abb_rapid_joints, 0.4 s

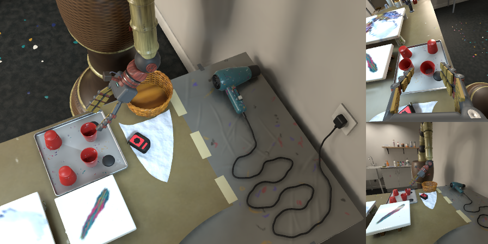R joints 19 34 40 96 -89 45 -2, 437 -351 114, -13 -71 -70, -94 32 -15, 78. Torso joints 321. Base. Camera 1131 -662 1370, -34 36 -87, 66 75 5
MoveAbsJ [19.5,33.9,40.2,95.6,-89.0,45.2,-2.2], vmax, fine, tool0;
g_MoveTo 77.7;
Set_torso [321.4];
Set_base [0.0,0.0,0.0];

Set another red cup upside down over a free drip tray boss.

MoveAbsJ [19.8,34.6,40.0,96.9,-93.4,43.8,-10.5], vmax, fine, tool0;
Set_base [0.0,0.1,0.0];
